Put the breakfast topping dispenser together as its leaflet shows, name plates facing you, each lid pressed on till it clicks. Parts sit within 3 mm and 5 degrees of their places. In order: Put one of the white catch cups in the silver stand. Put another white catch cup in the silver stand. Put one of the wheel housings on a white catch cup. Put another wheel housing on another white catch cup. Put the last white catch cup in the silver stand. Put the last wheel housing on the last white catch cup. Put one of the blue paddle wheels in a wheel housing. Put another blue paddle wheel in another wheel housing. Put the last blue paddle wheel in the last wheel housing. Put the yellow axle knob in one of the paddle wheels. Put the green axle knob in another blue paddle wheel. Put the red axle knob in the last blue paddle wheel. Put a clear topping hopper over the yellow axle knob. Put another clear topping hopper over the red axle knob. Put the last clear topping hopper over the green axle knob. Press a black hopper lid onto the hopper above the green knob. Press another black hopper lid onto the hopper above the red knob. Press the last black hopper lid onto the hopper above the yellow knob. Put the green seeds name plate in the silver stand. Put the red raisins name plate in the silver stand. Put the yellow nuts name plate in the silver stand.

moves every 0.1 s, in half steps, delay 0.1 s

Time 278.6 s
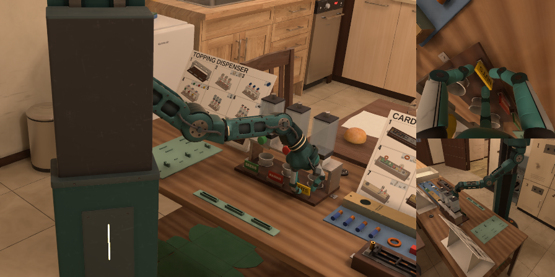C525 R584702610513598513403510521039t500467652i514508652m471517653e497640585

R498456498t500495500i519511500m496502500
R489438489t500489500i522513500m491505500
R475432475m491505500
R458432456500500500500
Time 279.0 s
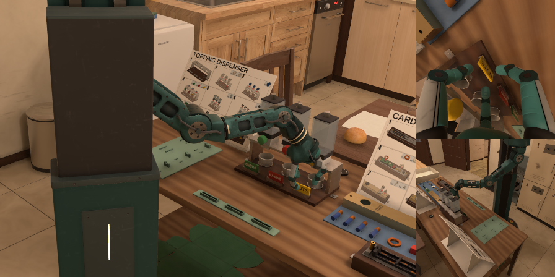C525 R583693608514598513403511521061t500460652i533519652m466519653e495643583

R445438439m497502500
R438450429
R440458431
R453468444
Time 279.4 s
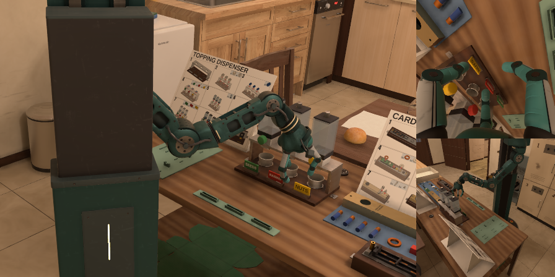C525 R572680596514598513403511521071t500456652i538522652m462522653e486652576

R468476464
R483486481
hold
hold
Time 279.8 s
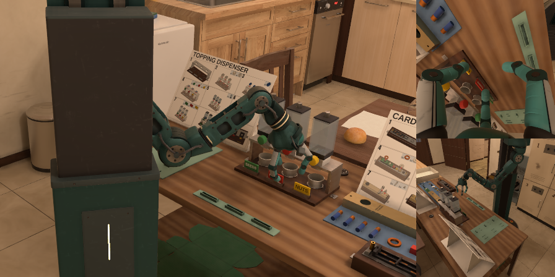C525 R566676589514598513403511521071t500456652i538522652m462522653e484654574

hold
hold
hold
hold
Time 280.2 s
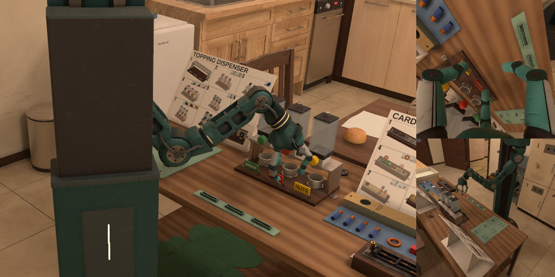C525 R566676589514598513403511521071t500456652i538522652m462522653e485654574

hold
hold
hold
hold
